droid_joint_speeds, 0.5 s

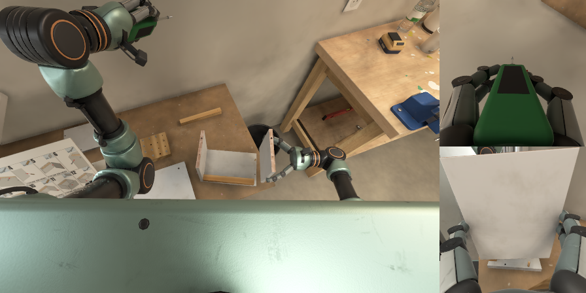R joints -5 23 73 111 -95 -24, 363 -174 158, 2 100 -2, 100 -2 6, 126, tips 0 -81 141, 12 79 143, -12 79 142. L joints 27 -1 139 13 -103 -42, 554 180 521, 87 -23 -44, -17 68 -71, 35, tips 0 26 145, 12 -26 146, -12 -26 146. Torso joints 806. Base. Camera 115 0 786, 42 0 -91, 1 -100 0

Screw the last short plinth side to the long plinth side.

[0.03, -0.03, -0.13, -0.01, -0.04, 0.01, 0.00, 0.000, 0.000, 0.000, 0.000, 0.000, 0.000, 0.000, 0.000, 0.000, 0.00, 0.00, 0.00, 0.00, 0.00, 0.00, 0.84, 0.000, 0.000, 0.000, 0.000, 0.000, 0.000, 0.000, 0.000, 0.000, 0.000, 0.000, 0.000, 0.000]
